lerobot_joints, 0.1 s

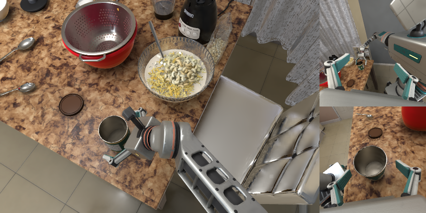R joints 68 95 -85 119 -74 45 -63, 460 -395 64, 40 58 -71, 82 -57 0, 144. L joints 65 27 -12 109 -88 108 -75, 383 108 472, -31 -92 -24, -85 38 -37, 144. Torso joints 325. Camera 196 -508 738, 45 -4 -89, -16 -99 -4
{"right_j1.pos": 67.9, "right_j2.pos": 95.4, "right_j3.pos": -84.8, "right_j4.pos": 119.3, "right_j5.pos": -73.8, "right_j6.pos": 45.1, "right_j7.pos": -62.6, "right_grip.pos": 100, "left_j1.pos": 64.8, "left_j2.pos": 27.1, "left_j3.pos": -12.4, "left_j4.pos": 108.7, "left_j5.pos": -87.7, "left_j6.pos": 108.2, "left_j7.pos": -75.4, "left_grip.pos": 100, "t1.pos": 324.8}

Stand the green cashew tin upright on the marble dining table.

{"right_j1.pos": 74.4, "right_j2.pos": 101.3, "right_j3.pos": -84.5, "right_j4.pos": 119.6, "right_j5.pos": -71.5, "right_j6.pos": 54.8, "right_j7.pos": -68.2, "right_grip.pos": 100, "left_j1.pos": 64.9, "left_j2.pos": 27.1, "left_j3.pos": -12.4, "left_j4.pos": 108.7, "left_j5.pos": -87.7, "left_j6.pos": 108.2, "left_j7.pos": -75.4, "left_grip.pos": 100, "t1.pos": 324.5}
